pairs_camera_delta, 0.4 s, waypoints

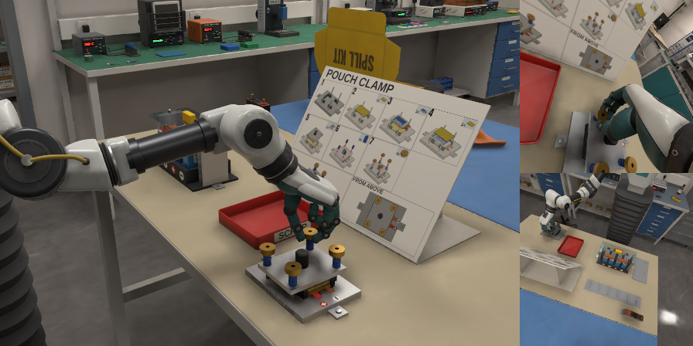R 86 103 879, 1 92 38, 98 -8 18, 13, tips 18 31 124, 24 65 125, 5 53 123, -10 43 56, -22 42 51. Base. Camera 514, -1 -92 -40

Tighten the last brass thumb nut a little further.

position x=+0 y=-1 z=+1 rotation rx=+0.0 ry=+0.1 rz=+0.0 grip=+21 thumb thumb_x=-2 thumb_y=-12 thumb_z=+0 index index_x=-1 index_y=+11 index_z=+0 middle middle_x=-1 middle_y=+20 middle_z=+1 ring ring_x=+0 ring_y=+0 ring_z=+2 little little_x=+1 little_y=+0 little_z=+1 | base forward=+0 left=+0 turn_left=+0.0
